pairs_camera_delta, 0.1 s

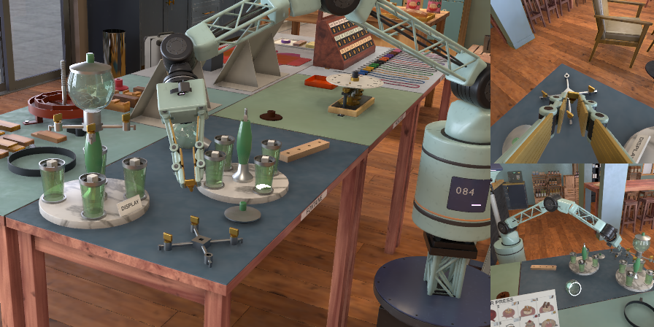R -132 30 1583, 12 92 -38, -99 12 -4, 23. Camera 738, 5 -93 -36

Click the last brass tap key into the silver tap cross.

position x=+15 y=+33 z=-44 rotation rx=-8.3 ry=-2.2 rz=+3.5 grip=-5
